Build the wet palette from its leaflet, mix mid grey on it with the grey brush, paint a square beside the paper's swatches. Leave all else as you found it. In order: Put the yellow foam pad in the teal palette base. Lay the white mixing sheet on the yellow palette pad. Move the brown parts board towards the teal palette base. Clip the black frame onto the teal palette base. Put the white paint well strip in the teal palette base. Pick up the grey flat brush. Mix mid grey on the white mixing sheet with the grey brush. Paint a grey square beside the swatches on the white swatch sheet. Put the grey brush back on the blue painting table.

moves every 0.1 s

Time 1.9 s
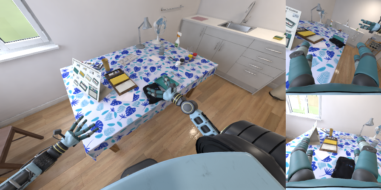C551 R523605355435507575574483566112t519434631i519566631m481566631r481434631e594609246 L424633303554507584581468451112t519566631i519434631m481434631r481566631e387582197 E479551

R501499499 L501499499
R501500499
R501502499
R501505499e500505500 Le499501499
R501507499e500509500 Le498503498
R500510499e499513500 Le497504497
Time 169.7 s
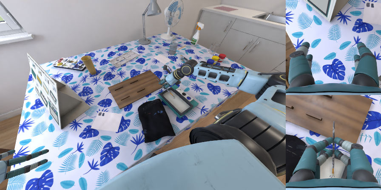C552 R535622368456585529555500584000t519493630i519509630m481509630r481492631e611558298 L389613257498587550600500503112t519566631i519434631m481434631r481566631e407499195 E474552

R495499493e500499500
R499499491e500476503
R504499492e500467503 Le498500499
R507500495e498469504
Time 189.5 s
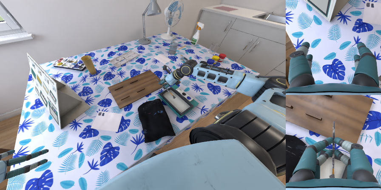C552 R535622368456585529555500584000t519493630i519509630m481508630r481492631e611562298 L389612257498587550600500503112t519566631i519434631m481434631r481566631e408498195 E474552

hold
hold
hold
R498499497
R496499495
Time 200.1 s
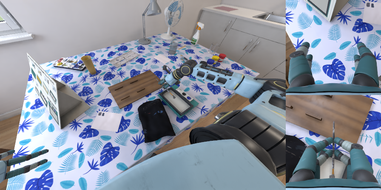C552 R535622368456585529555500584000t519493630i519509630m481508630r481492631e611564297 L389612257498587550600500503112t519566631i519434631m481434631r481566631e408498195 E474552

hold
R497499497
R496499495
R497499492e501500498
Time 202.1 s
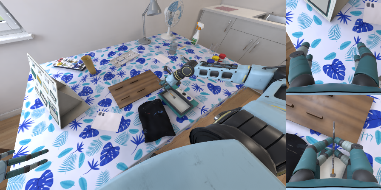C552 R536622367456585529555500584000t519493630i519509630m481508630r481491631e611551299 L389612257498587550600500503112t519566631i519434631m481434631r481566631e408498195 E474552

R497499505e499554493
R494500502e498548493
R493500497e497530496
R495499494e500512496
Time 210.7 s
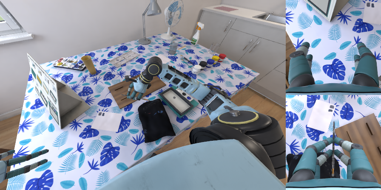C552 R484610330449585488477500597000t519493630i519508630m481508630r481491631e581589313 L389612257498587550600500503112t519566631i519434631m481434631r481566631e408499195 E474552

R460498465500475501500
R461499465500475501500
R463499466500475501500e458500512
R464500467500475500500e458498511
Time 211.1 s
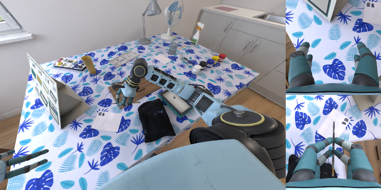C552 R471610319454585474451500587000t519493630i519508630m481508630r481491631e567592316 L389612257498587550600500503112t519566631i519434631m481434631r481566631e408499195 E474552

R466501468500475500500e458497509
R467502469500475500500
R468503470500476501500
R470503471500476501500
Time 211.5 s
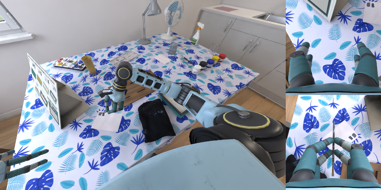C552 R461611308463585462429500570000t519493630i519508630m481508630r481491631e553591319 L389612257498587550600500503112t519566631i519434631m481434631r481566631e408499195 E474552

R471504472500476501500
R472504473500475500500
R473505474500475500500
R474505475500475500500
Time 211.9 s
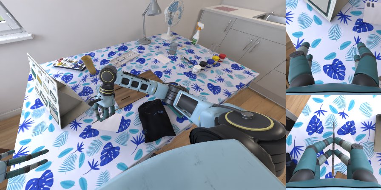C552 R451612299475585453412501547000t519493630i519508630m481508630r481491631e539589318 L389612257498587550600500503112t519566631i519434631m481434631r481566631e408499195 E474552

R475506477500476501500
R476507479500476501500
R478509480500476501500
R480512484500480501500
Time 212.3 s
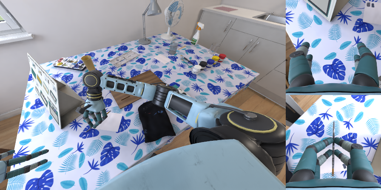C552 R445615293487585448403500525000t519493630i519508630m481508630r481491631e526586315 L389612257498587550600500503112t519566631i519434631m481434631r481566631e408498195 E474552

R483516488501486500500
R488515493
R494510496
R499504498500499501500
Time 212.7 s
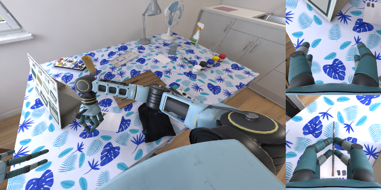C552 R440619290494585448401501513000t519493630i519508630m481508630r481491631e519585311 L389612257498587550600500503112t519566631i519434631m481434631r481566631e408498195 E474552

R501501499500500501500
hold
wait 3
R502499500
hold
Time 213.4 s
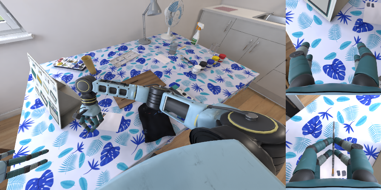C552 R440620290493585447401500513000t519493630i519508630m481508630r481491631e519585311 L389612257498586550600500503112t519566631i519434631m481434631r481566631e408499195 E474552

hold
hold
R501505502
R500510504i501482491m501483492r501518491
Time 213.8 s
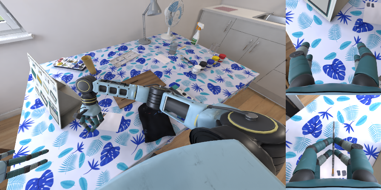C552 R440620290493585447401500513000t519493630i519508630m481508630r481491631e519585311 L389612257498586550600500503112t519566631i519434631m481434631r481566631e408499195 E474552

R499514506
R499514506
R500513504
R501511502
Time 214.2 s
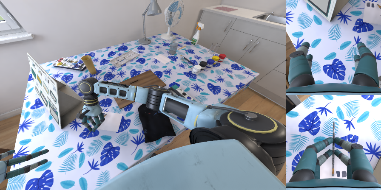C552 R439625292493585447401500513000t519493630i519508630m481509631r481491631e519586310 L389612257498587550600500503112t519566631i519434631m481434631r481566631e408499195 E474552

R501504500
R502497500
R503495499
R506497499
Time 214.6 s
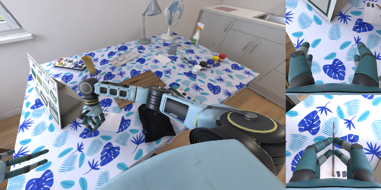C552 R440625292493585447401500513000t519493630i519508630m481509631r481491631e519586310 L389612257498586550600500503112t519566631i519434631m481434631r481566631e408498195 E474552

R505502499
R504505499
R502502499
R502496499
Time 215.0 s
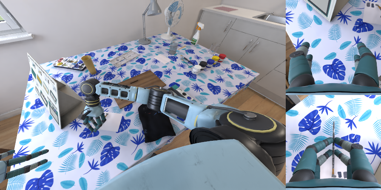C552 R441626292493585447401500513000t519493630i519508630m481509631r481492631e520587310 L389612257498586550600500503112t519566631i519434631m481434631r481566631e408499195 E474552

R504494499
R506496499
R505502499
R504505500
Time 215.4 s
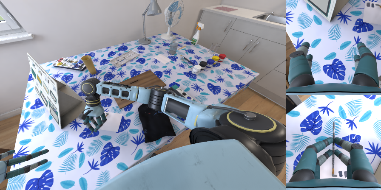C552 R442625292493585448401500513000t519493630i519508630m481509631r481491631e521587311 L389612257498586550600500503112t519566631i519434631m481434631r481566631e408499195 E474552

R502502500
R502497500i501482491m501482491r501517491
R504495499
R506496499
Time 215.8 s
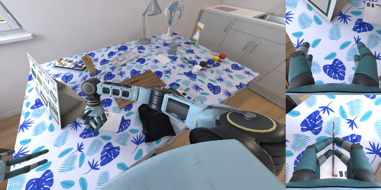C552 R442625292493585448401500513000t519493630i519509630m481509631r481491631e521587311 L389612257498586550600500503112t519566631i519434631m481434631r481566631e408499195 E474552

R505501499
R504505499
R502502499
R502497499
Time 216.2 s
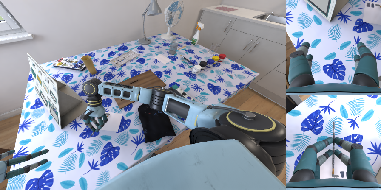C552 R443626292493585447401500513000t519493630i519509630m481509631r481492631e522588311 L389612257498586550600500503112t519566631i519434631m481434631r481566631e408499195 E474552

R501495497
R501497496
R501502496
R501505497
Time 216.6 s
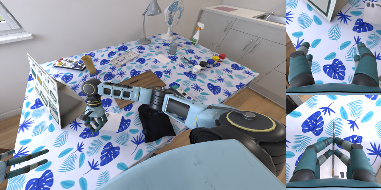C552 R443625291493585448401500513000t519493630i519509630m481509631r481492631e522588311 L389612257498586550600500503112t519566631i519434631m481434631r481566631e408499195 E474552

R501502498
R500497499
R498494500
R497496501
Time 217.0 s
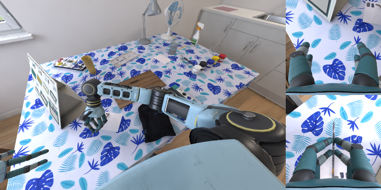C552 R442625291493585447401500513000t519493630i519509630m481509631r481492631e522588311 L389612257498587550600500503112t519566631i519434631m481434631r481566631e408499195 E474552

R497501500
R499505500
R500502500
R501497500
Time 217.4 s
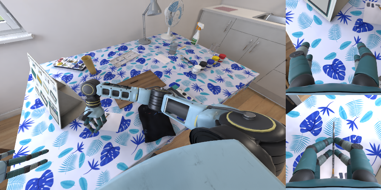C552 R442626291493585447401500513000t519493630i519509630m481509631r481492631e521588311 L389612257498586550600500503112t519566631i519434631m481434631r481566631e408499195 E474552

R499495500
R497496500
R497502500
R498505500
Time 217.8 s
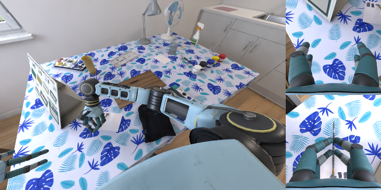C552 R441625291493585447401500513000t519493630i519509630m481509631r481492631e520587310 L389612257498586550600500503112t519566631i519434631m481434631r481566631e408499195 E474552

R500502499
R501496500
R499494500
R497496500
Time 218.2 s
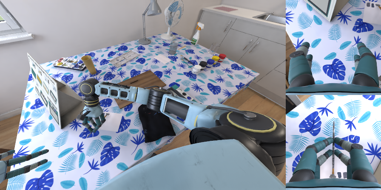C552 R440625291493585447401500513000t519493630i519509630m481509631r481492631e520587310 L389612257498587550600500503112t519566631i519434631m481434631r481566631e408498195 E474552

R497502500
R498505500
R500502500
R501497500
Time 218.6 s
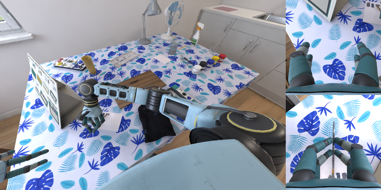C552 R439626291493585447401500513000t519493630i519509630m481509631r481492631e519587310 L389612257498587550600500503112t519566631i519434631m481434631r481566631e408499195 E474552

R502495500
hold
hold
R501499499
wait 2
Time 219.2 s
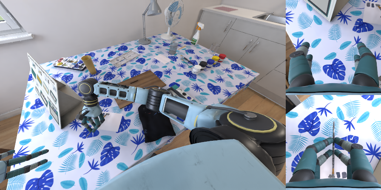C552 R439625291493585447401500513000t519493630i519509630m481509631r481492631e519586310 L389612257498586550600500503112t519566631i519434631m481434631r481566631e408499195 E474552

R501499498
R501500496
R501503496
R501506497
R501502499
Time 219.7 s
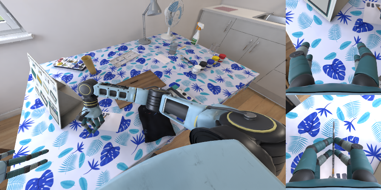C552 R439626290493585447401500513000t519493630i519509630m481509631r481492631e519587309 L389612257498586550600500503112t519566631i519434631m481434631r481566631e408498195 E474552

R501497499e500496503
R503495499
R505496499
R506501499
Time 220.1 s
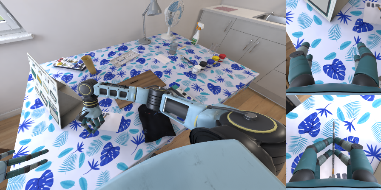C552 R440625290493585448401500513000t519493630i519509630m481509631r481492631e519586310 L389612257498586550600500503112t519566631i519434631m481434631r481566631e408498195 E474552

R504505499
R502502499
R502497500
R504495499
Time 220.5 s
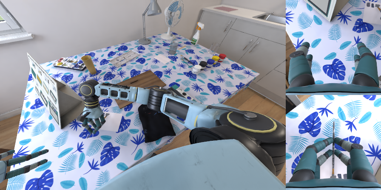C552 R440625290493585447401500513000t519493630i519509630m481509631r481492631e520587311 L389612257498587550600500503112t519566631i519434631m481434631r481566631e408498195 E474552

R506497499
R505502499
R504505500
R502502499
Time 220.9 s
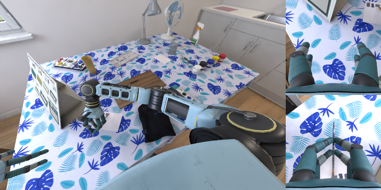C552 R441626290493585447401500513000t519493630i519509630m481509631r481492631e521587311 L389612257498586550600500503112t519566631i519434631m481434631r481566631e408498195 E474552

R502497499
R504494499
R506496499
R505501499
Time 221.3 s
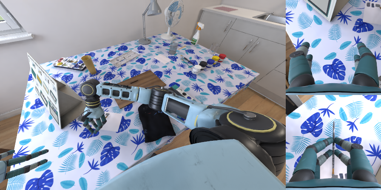C552 R442625290493585448401500513000t519493630i519509630m481509631r481492631e522587311 L389612257498586550600500503112t519566631i519434631m481434631r481566631e408498195 E474552

R503505499
R502502500
R501497499
R501495498
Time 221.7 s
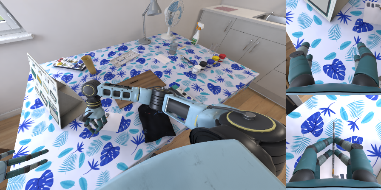C552 R443626290493585447401500513000t519493630i519509630m481509631r481492631e522588311 L389612257498586550600500503112t519566631i519434631m481434631r481566631e408498195 E474552

R501497496
R501501496
R501505497
R501502498
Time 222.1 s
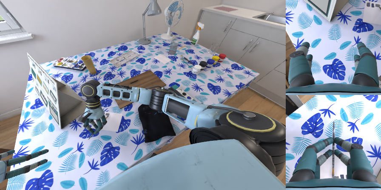C552 R443625289493585447401500513000t519493630i519509630m481509631r481492631e522588311 L389612257498586550600500503112t519566631i519434631m481434631r481566631e408498195 E474552

R501497499i501483491m501481490r501517491
R499495500
R497496500
R497501500
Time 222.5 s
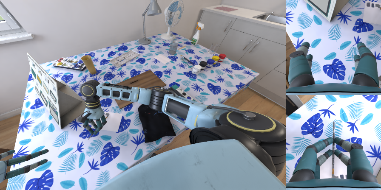C552 R442625289493585447401500513000t519493630i519509630m481508631r481492631e522588311 L389612257498587550600500503112t519566631i519434631m481434631r481566631e408498195 E474552

R498505500
R500502500
R501497500
R499495500
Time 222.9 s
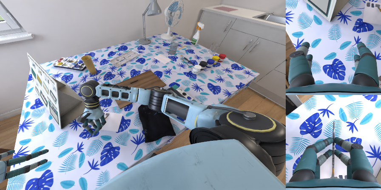C552 R441625289493585447401500513000t519493630i519509630m481508631r481492631e521588311 L389612257498587550600500503112t519566631i519434631m481434631r481566631e408498195 E474552

R497497500
R497502500
R498504500
R500501500
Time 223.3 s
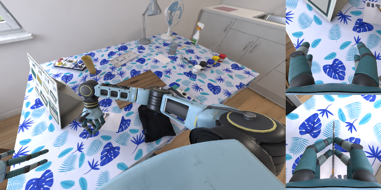C552 R440626289493585447401500513000t519493630i519509630m481508631r481492631e520587310 L389612257498586550600500503112t519566631i519434631m481434631r481566631e408498195 E474552

R501496500
R499495500
R497497500
R497502500
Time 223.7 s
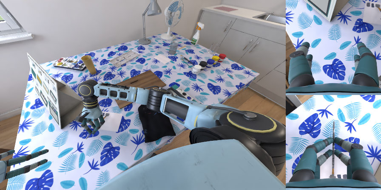C552 R440625289493585447401500513000t519493630i519509630m481508631r481492631e519587310 L389612257498587550600500503112t519566631i519434631m481434631r481566631e408498195 E474552

R498505500
R500502500
R501497499
R501494497
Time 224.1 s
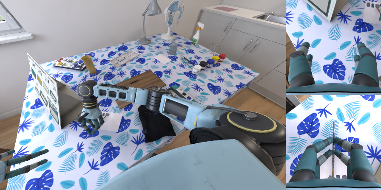C552 R439626289493585447401500513000t519493630i519509630m481508631r481492631e519587310 L389612257498587550600500503112t519566631i519434631m481434631r481566631e408498195 E474552

R501496496
R501501496
R501505498
R501502499
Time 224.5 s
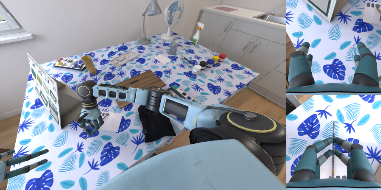C552 R439625288493585447401500513000t519493630i519509630m481508631r481492631e519587309 L389612257498586550600500503112t519566631i519434631m481434631r481566631e408498195 E474552

R502497499
R504495499
R506497499
R505501499
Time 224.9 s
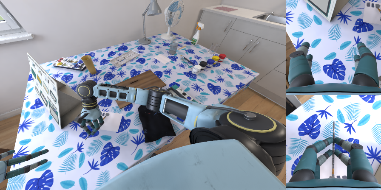C552 R440625288493585448401500513000t519493630i519509630m481508631r481492631e519587310 L389612257498586550600500503112t519566631i519434631m481434631r481566631e408498195 E474552

R504505499
R502502499
R501497500
R501495500
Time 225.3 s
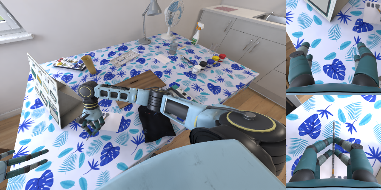C552 R440626288493585447401500513000t519493630i519509630m481508631r481492631e520588310 L389612257498586550600500503112t519566631i519434631m481434631r481566631e408498195 E474552

hold
hold
hold
hold
R504499499
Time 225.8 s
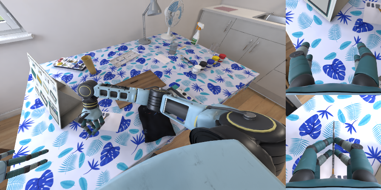C552 R440625288493585447401500513000t519493630i519509630m481508631r481492631e520587310 L389612257498586550600500503112t519566631i519434631m481434631r481566631e408498195 E474552

R506500499
R506503499
R504505499
R502502499
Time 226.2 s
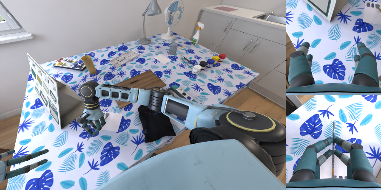C552 R441625288493585447401500513000t519493630i519509630m481508631r481492631e521588310 L389612257498586550600500503112t519566631i519434631m481434631r481566631e408498195 E474552

R502497499
R504495499
R506496499
R505501499
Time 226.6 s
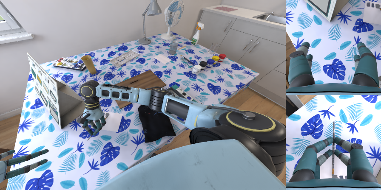C552 R442625288493585448401500513000t519493630i519509630m481508631r481492631e522588311 L389612257498586550600500503112t519566631i519434631m481434631r481566631e408498195 E474552

R504505499
R502502499
R502496500
R505489501
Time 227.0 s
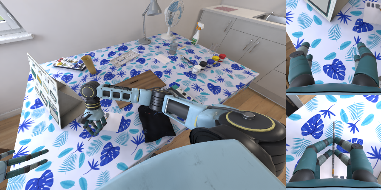C552 R443625288493585447401500513000t519493630i519509630m481508631r481492631e522589311 L389612257498586550600500503112t519566631i519434631m481434631r481566631e408498195 E474552

R509485502
R513486503
R515489503
R512493502
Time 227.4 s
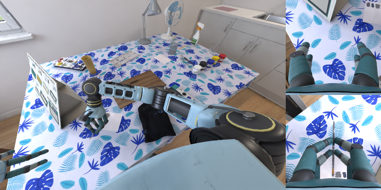C552 R446621289493585448401500513000t519493630i519509630m481508631r481492631e525589312 L389612257498586550600500503112t519566631i519434631m481434631r481566631e408498195 E474552

hold
hold
hold
hold
R496504502
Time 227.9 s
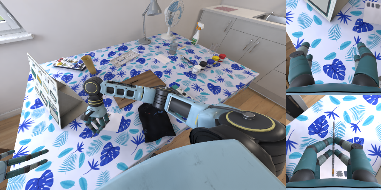C552 R447620289493585447401500513000t519493630i519509630m481508631r481492631e526589313 L389612257498586550600500503112t519566631i519434631m481434631r481566631e408498195 E474552

R492508504
R489511505
R490512505
R493512503
